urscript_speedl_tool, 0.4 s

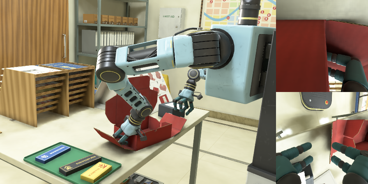R 250 443 1392, -30 91 -29, -65 -42 -63, 43, tips 19 -30 114, 19 30 114, -19 29 113, -19 -30 114. L -40 506 1131, -33 88 35, -73 0 -68, 0, tips 18 5 107, 19 -7 107, -19 -6 106, -19 6 106. Base. Camera 516, 1 23 97, 100 -5 0

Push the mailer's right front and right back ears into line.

speedl(in_tool([-0.002, 0.123, 0.006, -0.22, 0.00, 0.00]), a=5) # right
rq_move(136) # right
set_thumb([0.000, -0.011, 0.005]) # right
set_index([0.000, 0.011, 0.007]) # right
set_middle([0.000, 0.011, 0.007]) # right
set_ring([0.000, -0.011, 0.007]) # right
speedl(in_tool([0.000, 0.001, 0.000, 0.00, 0.00, 0.00]), a=5) # left
rq_move(255) # left
set_thumb([0.000, 0.000, 0.000]) # left
set_index([0.000, 0.000, 0.000]) # left
set_middle([0.000, 0.000, 0.000]) # left
set_ring([0.000, 0.000, 0.000]) # left
set_base([0.000, 0.000, 0.000])
